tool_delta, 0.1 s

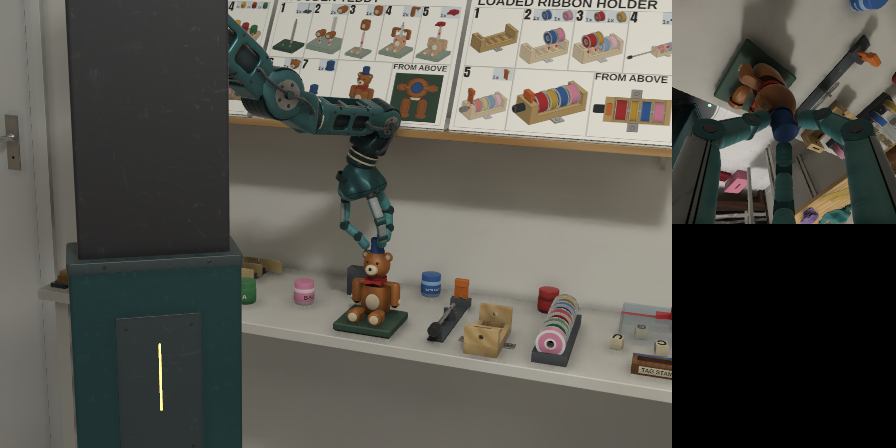R 92 466 1730, 29 95 -7, 93 -30 -20, 33, tips 0 -25 153, 22 13 152, -21 12 152. Base. Camera 641, 1 24 97, 100 -2 0

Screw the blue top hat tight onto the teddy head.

R501500499500517447499t500500500i499500500m501500500 B500500500
